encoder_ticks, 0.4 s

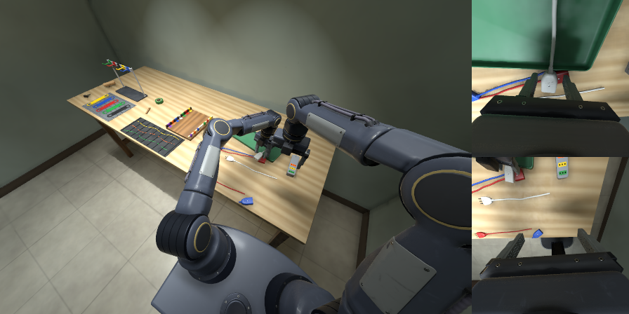R joints -40 40 -2 80 -15 73 44, 443 47 261, 0 0 -100, 0 -100 0, 110. L joints 13 76 42 47 -61 89 -172, 609 180 39, -22 4 -97, -28 -96 3, 51. Torso joints 532. Camera 40 37 739, 54 29 -79, 47 -88 0
1597,2498,2027,2962,1875,2882,2551,110,2194,2918,2528,2577,1356,3057,87,51,532

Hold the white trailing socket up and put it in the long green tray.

1597,2499,2027,2962,1875,2882,2551,110,2196,2917,2525,2585,1354,3047,91,11,532
